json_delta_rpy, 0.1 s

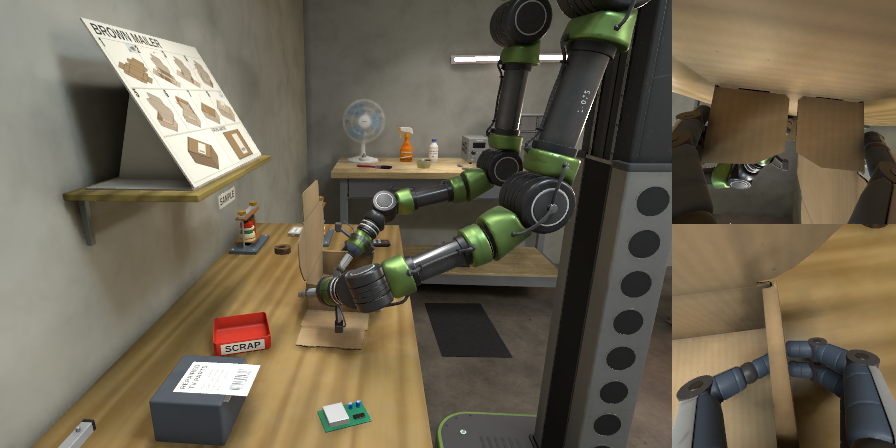R 559 -122 12, 59 -10 -80, -11 -99 4, 5, tips 0 -14 128, 12 9 130, -12 9 130. L 526 97 42, 0 -87 -50, 100 0 -1, 126, tips 0 92 134, 12 -82 142, -12 -83 140. Base. Camera 453 1033 498, 8 -96 -28, -100 -8 -1

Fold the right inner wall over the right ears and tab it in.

{"right": {"position": {"x": 3.1, "y": 1.0, "z": 4.9}, "grip": 0.06, "thumb": {"thumb_x": 0.0, "thumb_y": -2.1, "thumb_z": 1.1}, "index": {"index_x": 0.0, "index_y": 3.0, "index_z": 0.1}, "middle": {"middle_x": 0.0, "middle_y": 3.1, "middle_z": 0.1}}, "left": {"thumb": {"thumb_x": 0.0, "thumb_y": 2.1, "thumb_z": -1.5}, "index": {"index_x": 0.0, "index_y": 0.2, "index_z": 1.0}, "middle": {"middle_x": 0.0, "middle_y": -3.8, "middle_z": -2.4}}}
